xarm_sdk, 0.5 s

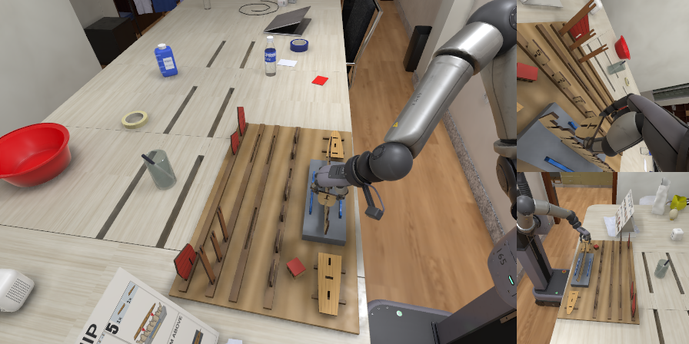R 442 -144 182, -4 -25 -97, 98 -18 0, 26, tips 12 12 104, 12 64 105, 5 38 52, -9 36 47. Base. Camera 495 294 711, 17 -66 -73, -98 -20 -5
arm.set_servo_cartesian([442.0, -144.1, 182.3, 179.8, 14.8, 79.4])
arm.set_gripper_position(273)
arm.move_thumb(12.5, 12.3, 104.4)
arm.move_index(12.2, 63.8, 105.3)
arm.move_middle(5.3, 37.7, 52.4)
arm.move_ring(-8.6, 35.8, 46.7)
base.move(0.0, 0.0, 0.0)

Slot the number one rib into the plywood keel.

arm.set_servo_cartesian([431.7, -125.5, 159.6, 180.1, 14.7, 90.0])
arm.set_gripper_position(116)
arm.move_thumb(13.3, 24.6, 102.6)
arm.move_index(14.2, 51.6, 103.3)
arm.move_middle(5.3, 37.7, 52.3)
arm.move_ring(-8.6, 35.6, 47.1)
